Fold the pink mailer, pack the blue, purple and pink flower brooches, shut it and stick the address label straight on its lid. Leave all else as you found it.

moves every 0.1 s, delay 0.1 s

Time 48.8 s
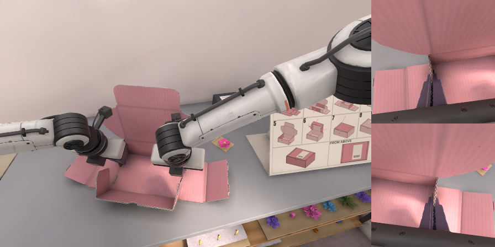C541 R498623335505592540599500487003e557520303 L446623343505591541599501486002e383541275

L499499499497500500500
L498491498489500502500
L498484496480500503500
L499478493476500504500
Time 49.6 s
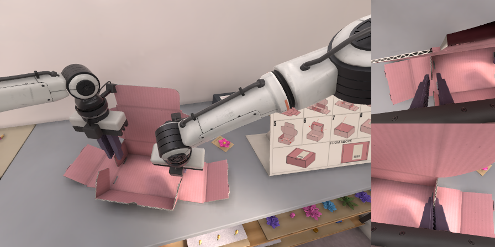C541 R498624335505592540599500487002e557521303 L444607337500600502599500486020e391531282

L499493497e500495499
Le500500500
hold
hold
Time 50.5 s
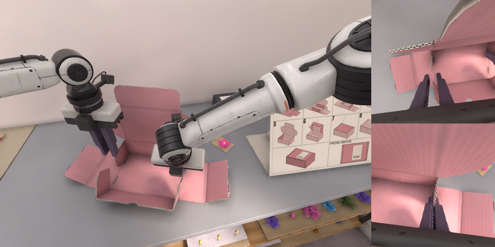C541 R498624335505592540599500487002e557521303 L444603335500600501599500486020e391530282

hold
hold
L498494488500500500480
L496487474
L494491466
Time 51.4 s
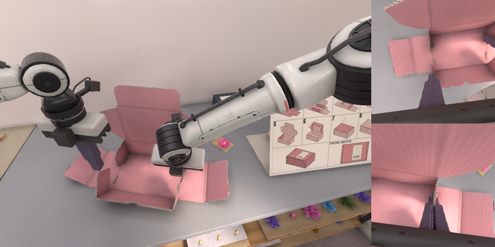C541 R498623335505592540599500487002e557520303 L441600320500600502599500486000e383528273

hold
hold
hold
L500509502499500500500
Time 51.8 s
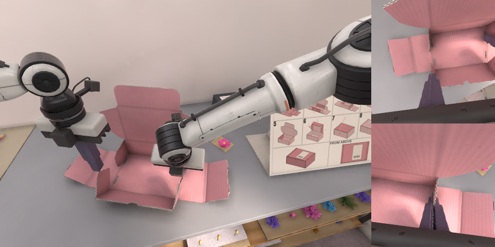C541 R498623335505592540599500487002e557521303 L441600320500600501599500486000e383529273

L500516503
L501514506
L502508510
L503507514
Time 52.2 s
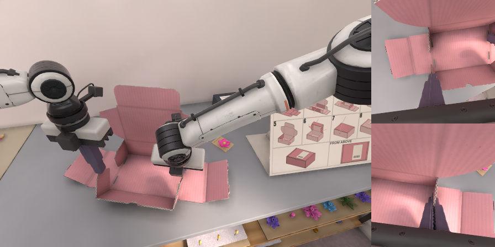C541 R498623335505592540599500487002e557521303 L441604322500600500599500486000e384531275

L502509517
L502511518
L502512517
L503513516
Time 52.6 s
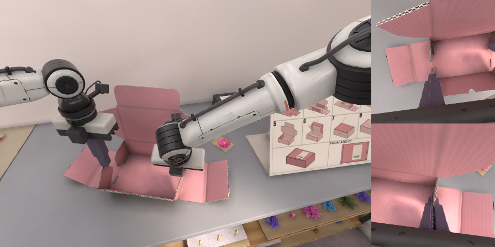C541 R498623335505592540599500487002e557521303 L442606329500600500599500486000e388532279

L502513515
L502512512
L501509509e507500506
L500506506
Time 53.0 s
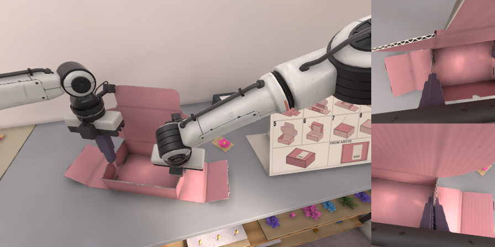C541 R498623335505592540599500487002e557521303 L443610335500600500599500486000e392533282

L500504503500500500500
hold
R501506501
R501506501499500500530 L500503501
R501505501
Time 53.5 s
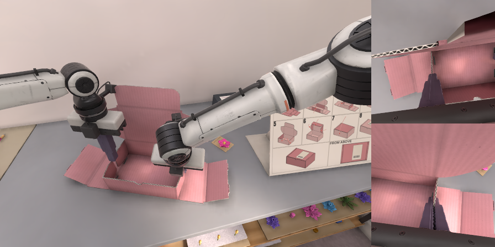C541 R498623335505592540599500487002e557521303 L443611336500600500599500486000e392533283

R501504501
R501502501
R500499501497501500500
R501498500488501501500
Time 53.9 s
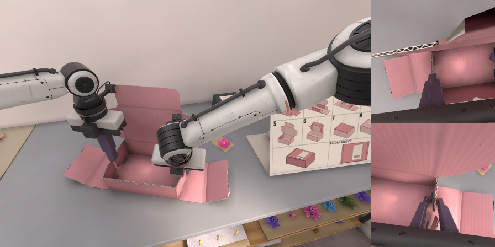C541 R499624335505592539599500487032e558521303 L443610336500600500599500486000e392533283

R503499498478500503500
R504499495475500504500
R502500492477500504500
R500502487486500502500
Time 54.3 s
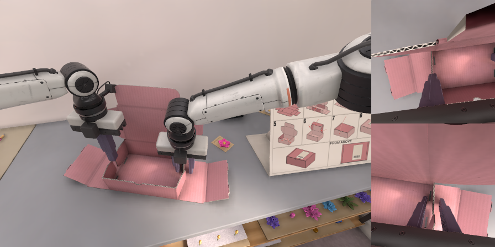C541 R500623333501600509599500486032e564528305 L443610336500600500599500486000e392533282

R499503484e501500500
R498502489499499500500e500495499
R499501497e499499500
hold
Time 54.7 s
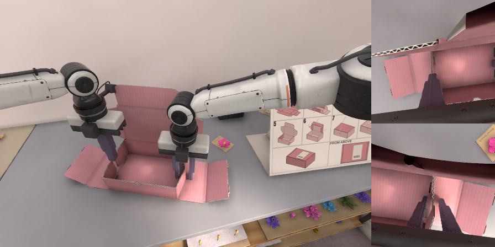C541 R499624328500600500599500487032e565528305 L443610336500600500599500486000e392533283

hold
hold
R498502500500501500468
R496504500500502500500
hold
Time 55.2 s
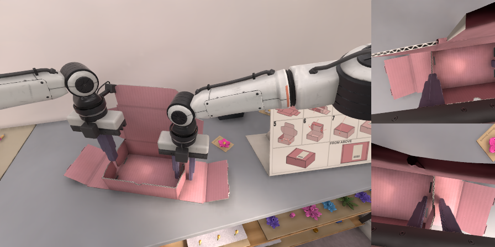C541 R499625328500600500599500485032e564529305 L443610336500600500599500486000e392533283

hold
hold
hold
hold
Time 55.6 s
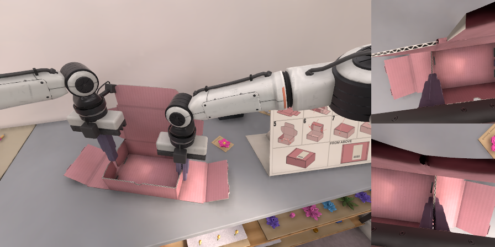C541 R498625328500600500599500485003e564529305 L443610336500600500599500486000e392533283

hold
hold
hold
R501501501
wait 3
R501506501
R501511500 L500501500
R501512500 L500491500
L499480501
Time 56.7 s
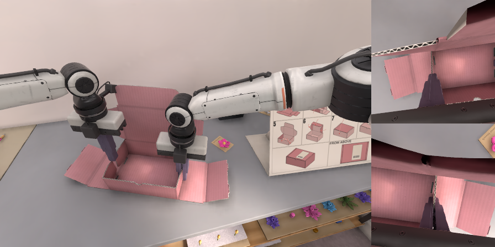C541 R498625328500600500599500485003e564529305 L443608336500600500599500486000e392533283

L497480502
L493488502
L483496504499500496500
R502512500 L472501506498500491500
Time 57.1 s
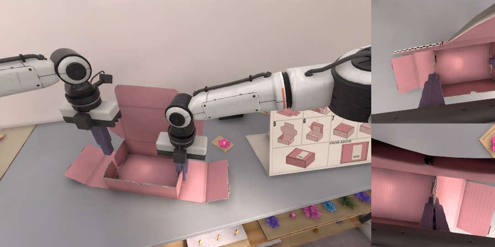C541 R498625328500600501599501485003e564529305 L439603337502600500599498486000e389531280

L461506507497500486500
L455508508497500482500
L452511508498500481500e482515481
L452514508498500484500e491512490
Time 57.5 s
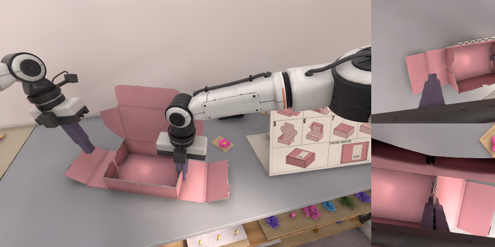C541 R498625328500600501599500485003e564529305 L421606340527596496595472486000e380538271

L454522508498500490500
L460528507499500495500
L477519505
L493507502
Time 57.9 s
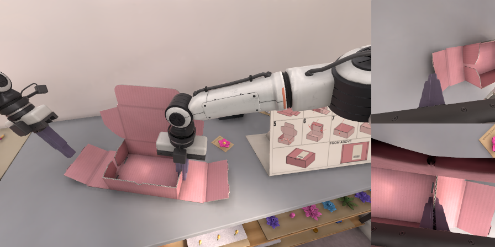C541 R498625328500600501599500485003e564529305 L404615342538592494591462487000e381543272

hold
hold
hold
hold
L503514501
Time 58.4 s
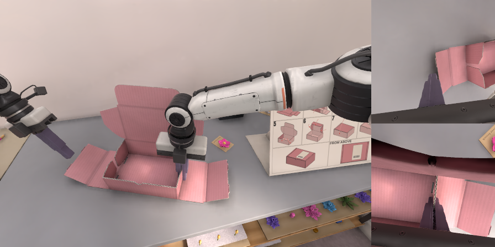C541 R498625328500600501599500485003e564529305 L404615342537593494592463487000e381543272

L507525501501500500500
L509521501
L509509500500500500500
L517501499
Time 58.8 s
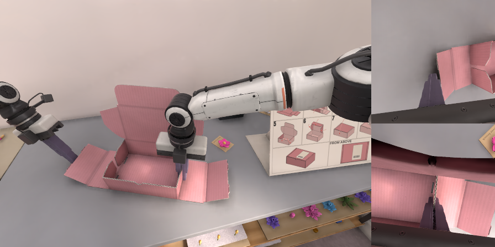C541 R498625328500600501599500485003e564529305 L407622342537593495592463487000e381546272

L525497498
L525496498
L520499498e500496501
L516506498
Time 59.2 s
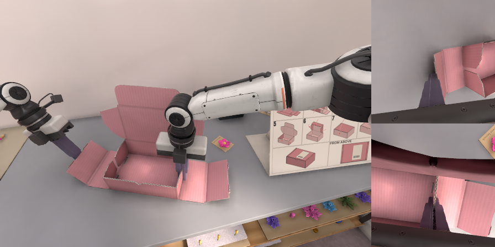C541 R498625329500600501599500485003e564529305 L416621341537593495592463487000e380545271

L514511499
L510513499
L507512499
L508504499499501503500
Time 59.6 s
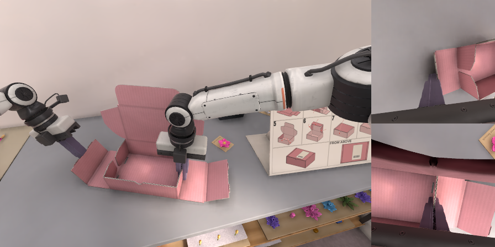C541 R498625329500600501599500485003e564529306 L420621341537593496592463487000e380545272

L510496499500501507500
L513489499500501511500
L512484499501500513500
L513484498501500514500
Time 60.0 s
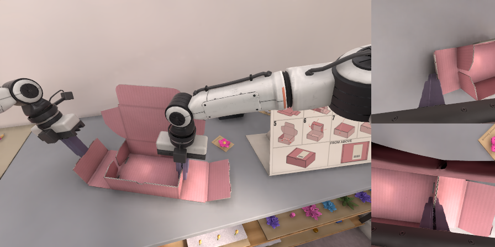C541 R499625329500600501599500485003e564529305 L423617340524597497596476486000e381540272

L514485498501501514500
L516486498501501513500e512483512
L519487498501501510500
L524489497500501504500
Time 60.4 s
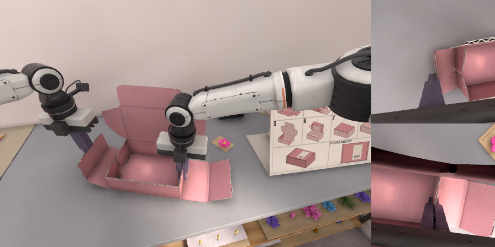C541 R499625329500600501599500485003e564529305 L427609339499600501599501486000e386533277

L528491496
L534493496499501495500
L538497495498501492500
L532498496498500493500
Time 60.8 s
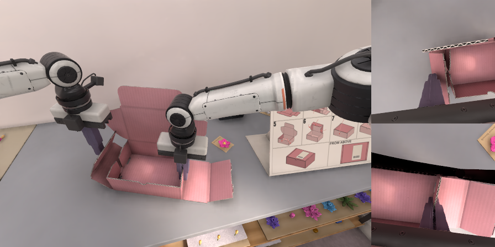C541 R499625329500600501599500485003e564529305 L438605337500600500599500485000e390532281

L529500496499500494500
L528503496499500496500e508498506
L524505497499500497500e509499507
L520508497
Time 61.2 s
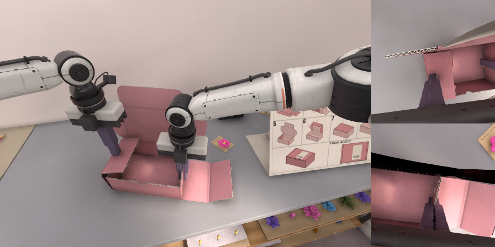C541 R499625329500600501599500485003e564529305 L450604336507600499599493486000e393531284

L515511498
L511515499
L505520500
L498521501500500501500
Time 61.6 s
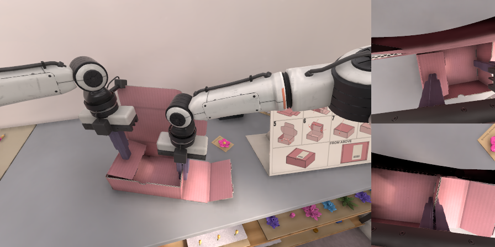C541 R499625329500600501599500485003e564529305 L456609335508600499599492486000e395534285

L493520502500500501500
L489515503499500493500
L486509503498500486500
L488504503498500490500
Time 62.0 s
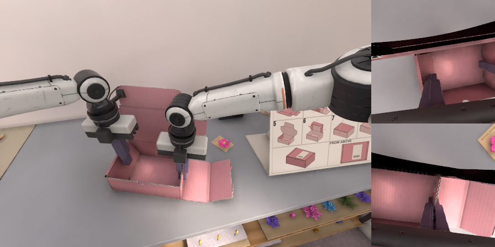C541 R499625329500600501599500485003e564529305 L453615335517598498597482485000e391538282

L494502502499500497500
hold
hold
hold
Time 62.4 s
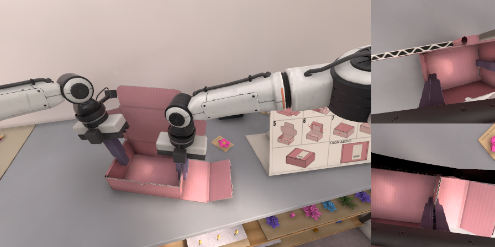C541 R498625329500600501599500485003e563529305 L452615335521598497597479485000e389539281

R501513499 L498502503499499494500
R500515499 L500502503498499488500
R500516499 L499504503498500490500
L499508503499500495500
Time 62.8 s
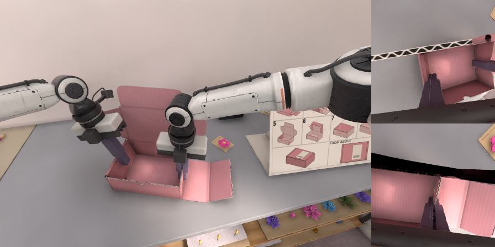C541 R498625329500600501599500485003e564530305 L453614335532595495594468486000e387542279

L498513503500500500500
L496515503501500503500
L495518503501500506500e505499505
L494520502500500506500
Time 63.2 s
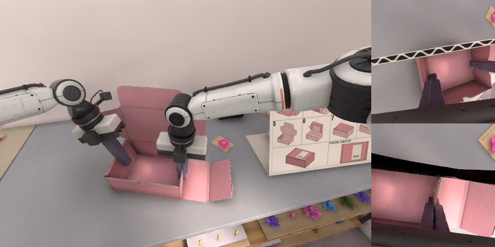C541 R498625329500600501599500485003e563530306 L454616336532595496594468486000e388542280

L494519502500500504500
L494517502499500503500
L493512502499500506500
L491507502500500510500
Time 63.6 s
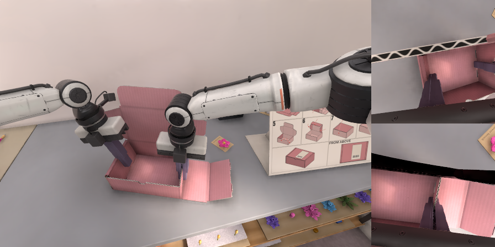C541 R498625330500600501599500485003e563530306 L453617336526597497595474486000e389541282

L490505502500500511500
L489504503501500511500
L488504503501499513500
L487504503501499513500
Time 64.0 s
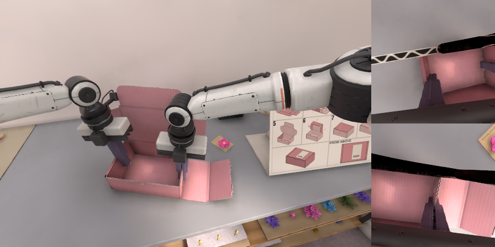C541 R498625329500600501599500485003e563529305 L452617336512599499598488485000e393538284

L488503503501500509500
L489504503
L489507504500499504500
L489512503
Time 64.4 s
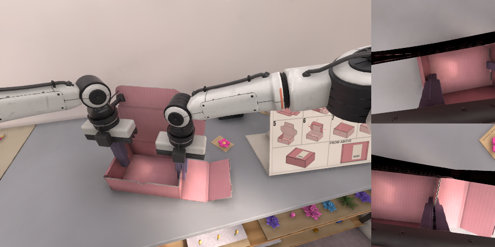C541 R498625329500600501599500485003e563530305 L452617336504600500599496485000e395537286

L489516503
L489521503499499504500
L487525503
L486525503500500504500e501506501
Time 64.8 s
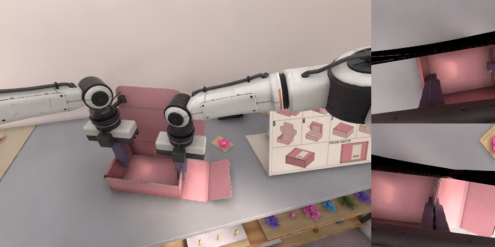C541 R497625330500600501599500485003e562530306 L452619336503600500599497485000e396538287

L485522503e500504500
hold
hold
hold
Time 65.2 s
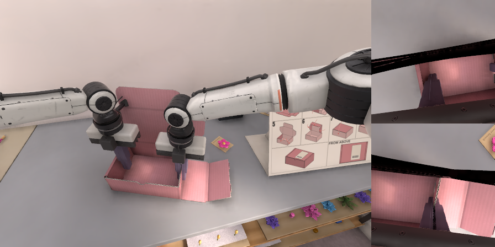C541 R497626330500600501599500485003e562530306 L452621337502600501599498485000e396538287

L490512501
L494508501499499503500
L497504500499499502500
L500500500499499500500
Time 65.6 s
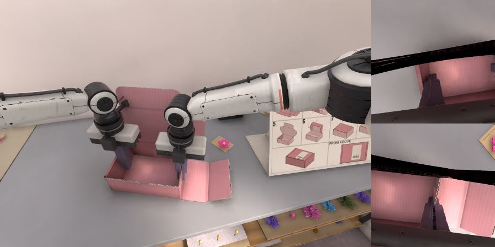C541 R498625329500600501599500485003e563530305 L453621336501600501599499485000e397538287

L501494500498500495500
L502489500498500490500
L502487501498500488500
R503516498 L503488501498500488500
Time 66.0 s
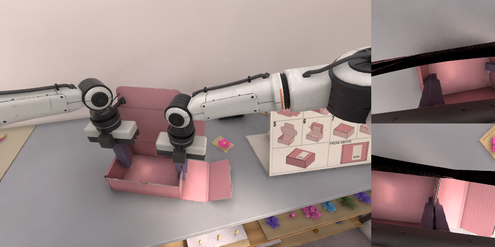C541 R498626329500600501599500485003e563530305 L454617336513599498598486486000e393539284

L502493502499500492500
hold
hold
R503516498
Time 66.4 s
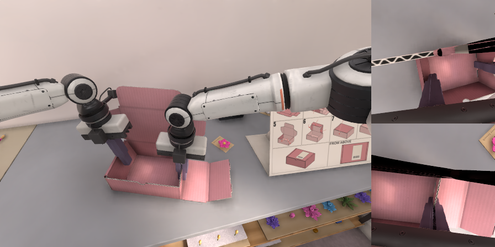C541 R498626329500600501599500485003e563530305 L454615336521598498597479486000e391539282

hold
L498502501499500499500
R502516499499499500500 L496502501498500494500
R501516499 L495503501498499488500
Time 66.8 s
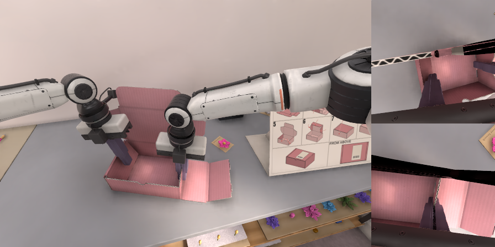C541 R498626329500600501599500485003e563530305 L454615336523597497596477486000e389540281

L495504501498499490500
L496506501499500495500
R501516499499499500500 L498509500500500500500
L497514500500500503500
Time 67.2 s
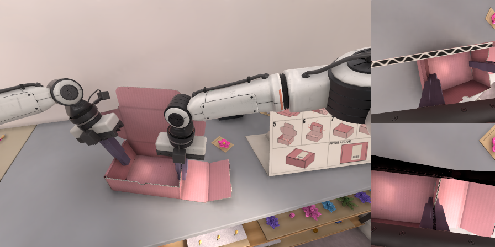C541 R498626329500600501599500485003e563530306 L453615336535594496593465487000e386543278

L496519500500500506500
L495521501500500507500e506498506
L495519501e504499504
L496517500499500502500e502503502
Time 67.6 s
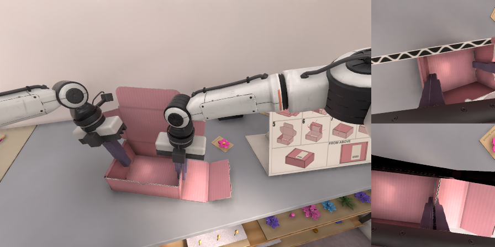C541 R497625330500600501599500485003e562530306 L453617336528596498595472486000e388541281

L494513500499500506500e504500504
L492508501500500510500
L491506501500500512500
L490504501500500511500
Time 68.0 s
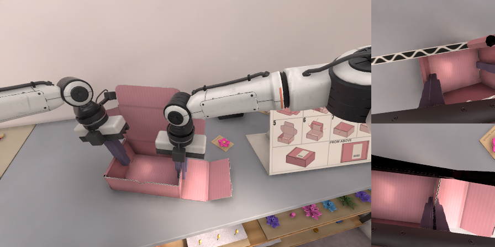C541 R497624329500600501599500485003e563529305 L452616336517599499598483486000e391538282

L489504501500499512500
L487504502501499513500
L489503502501500510500
L490504502
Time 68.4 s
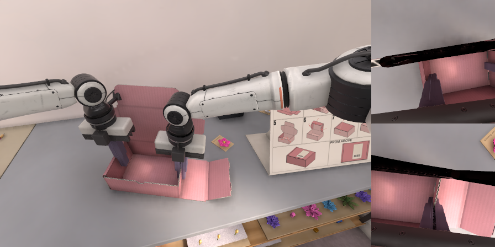C541 R497624329500600501599500486003e562529305 L451616336504600500599496486000e394535285

L490508502
L490513502
L490518502499499503500
L490523502499499504500
